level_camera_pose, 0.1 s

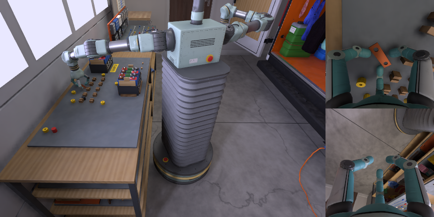R 476 497 1457, 0 100 0, -100 0 -1, 34, tips 0 -25 146, 22 12 147, -22 12 147. L -600 716 1117, 4 100 5, 66 -7 75, 45, tips 0 31 133, 26 -15 133, -26 -15 133. Base. Camera 729, 1 64 77, 100 -1 0
R619624614500600500400500499034t500500500i500500500m500500500 L350679529504600505566493575045t500500500i500500500m500500500 B500500500

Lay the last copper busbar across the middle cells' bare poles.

R619624614500600500400500499035i500501500m499500500 L350680529505600505566493575047i500499500m500500501
